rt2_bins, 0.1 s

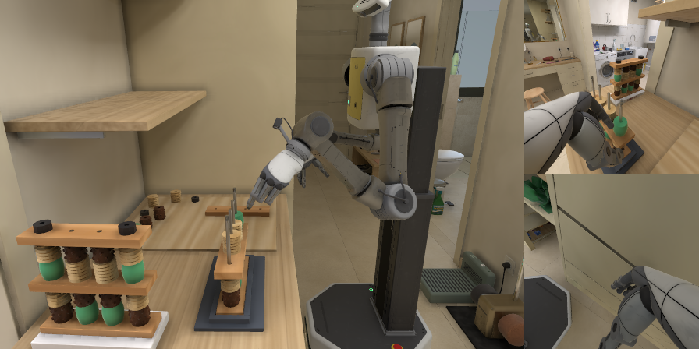R 222 -246 842, -38 0 -93, 93 2 -38, 104, tips 9 -10 133, 25 112 135, 7 113 135, -11 113 131. L 481 544 1067, 51 -19 -84, -31 -95 3, 24, tips 14 -23 134, 16 -78 136, 7 -47 79, -11 -43 70. Base. Camera 446 1361 1400, 2 -95 -31, -100 -2 -1

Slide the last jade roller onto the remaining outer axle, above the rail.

0 128 128 128 128 128 128 0 128 128 128 128 128 128 128 128 128 128 128 128 144 118 124 129 129 123 197 128 128 128 128 128 128 128 128 128 128 128 129 128 128 128
